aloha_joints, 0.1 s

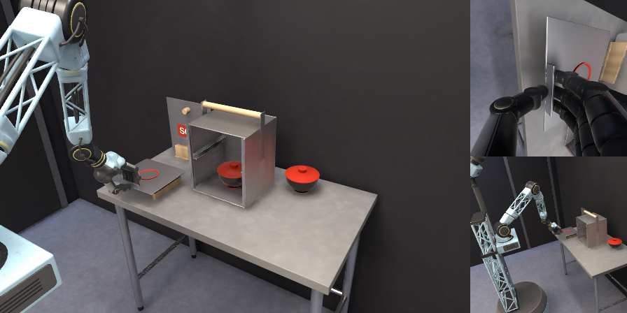R joints -15 50 19 116 59 -33 -38, 707 290 822, 57 -1 -82, 82 -2 57, 0, tips 0 -12 175, 30 11 178, 0 11 178, -30 12 178. Torso joints 542. Base. Camera -97 -707 1561, 75 47 -46, 52 -85 -2
[-0.258, 0.881, 0.338, 2.018, 1.024, -0.585, -0.667, 0.00, 0.000, -0.012, 0.175, 0.030, 0.011, 0.178, 0.000, 0.011, 0.178, -0.030, 0.012, 0.178, 0.542, 0.000, 0.000, 0.000]

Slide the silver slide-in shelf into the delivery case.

[-0.225, 0.825, 0.375, 2.138, 0.959, -0.647, -0.590, 0.00, 0.000, 0.012, 0.161, 0.030, -0.004, 0.171, 0.000, -0.004, 0.172, -0.030, -0.001, 0.172, 0.541, 0.000, 0.000, 0.000]
